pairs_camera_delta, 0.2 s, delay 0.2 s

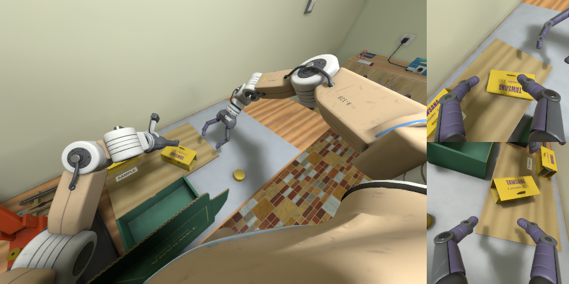R -10 -13 654, -58 75 31, -70 -66 28, 72, tips 0 -45 146, 0 44 147. L -186 -12 567, 8 -8 99, 97 24 -6, 70, tips 0 44 147, 0 -43 147. Base. Camera 595, 0 -65 -76

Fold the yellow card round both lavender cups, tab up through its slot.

done
